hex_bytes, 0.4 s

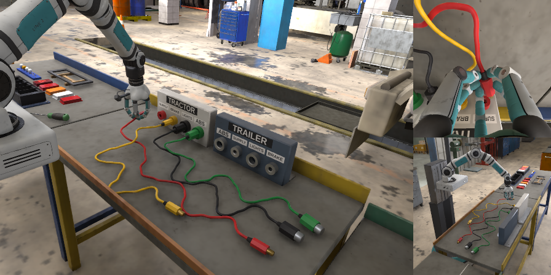R -255 542 1225, 4 100 9, 5 -9 99, 29, tips 0 -15 145, 21 -4 148, 17 25 145, -17 14 147, -10 -4 143. Base. Camera 1493, 3 46 89, 100 -7 0

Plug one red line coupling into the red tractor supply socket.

78C9489127F47AAB72E96800800800800800800800800800800800800800800800800800800
